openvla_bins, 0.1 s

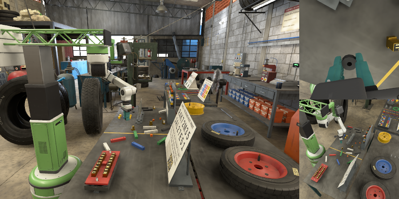R -189 156 1463, 0 97 25, 59 21 -78, 25. Base. Camera 588, 1 -97 -25

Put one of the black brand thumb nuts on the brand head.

130 131 110 127 127 128 0 128 128 128
